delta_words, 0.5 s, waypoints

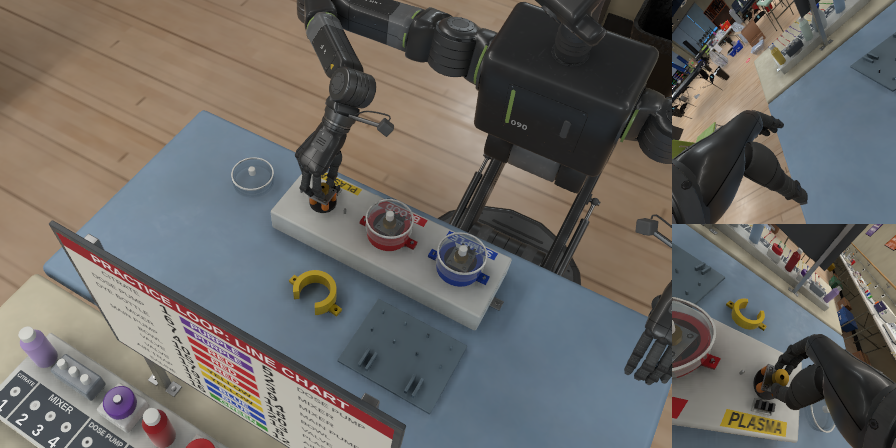R -25 1087 881, 0 100 -1, -66 -1 -75, 20, tips 16 29 124, 25 62 126, 5 64 125, -10 43 56, -22 42 51. L 516 1020 493, 0 100 0, 53 0 85, 96, tips 15 12 123, 21 -106 124, 4 -106 125, -13 -107 122, -28 -104 102. Base. Camera 1200, 0 81 59, 100 0 0

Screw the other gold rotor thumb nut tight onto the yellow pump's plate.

R left 20 near 4 ccw 5 open 11t499494500i499508499m500506500r500499502l501499501 L up 1 away 1 tipaway 0 B500500500
